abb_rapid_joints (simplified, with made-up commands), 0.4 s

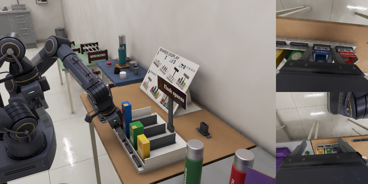R joints -21 -46 -15 111 -33 102 -3, 164 -381 293, 20 0 -98, 0 100 0, 110. L joints -49 68 11 67 -46 59 79, 443 -244 54, 34 0 -94, 0 100 0, 66. Torso joints 466. Base. Camera 181 -1093 667, 35 83 -43, 92 -40 -3
T_ROB_R: MoveAbsJ [-21.2,-46.2,-15.3,111.5,-33.0,101.9,-2.9], v10, fine, tool0;
T_ROB_R: g_MoveTo 110.0;
T_ROB_L: MoveAbsJ [-49.1,67.9,11.1,66.9,-45.7,59.0,79.1], v10, fine, tool0;
T_ROB_L: g_MoveTo 66.3;
Set_torso [465.9];
Set_base [0.0,0.0,0.0];

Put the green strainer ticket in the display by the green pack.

T_ROB_L: MoveAbsJ [-49.2,66.7,11.5,66.3,-45.0,60.5,78.2], v30, fine, tool0;
Set_base [0.2,-0.1,0.0];
